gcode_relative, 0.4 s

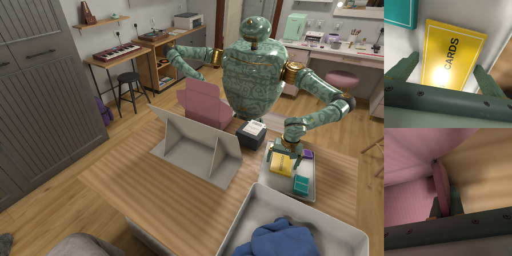R 478 -211 21, 43 0 -90, 1 -100 0, 9. L 557 362 16, 0 0 -100, 18 -98 0, 106. Base. Camera 1296 396 727, -63 -46 -62, -57 82 -2

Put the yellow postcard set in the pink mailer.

T1 G91 G1 X0.0 Y0.0 Z0.0 A0.0 B0.0 C0.0 S7.6
T2 G91 G1 X0.0 Y0.0 Z0.0 A-0.1 B-0.1 C0.0 S99.7
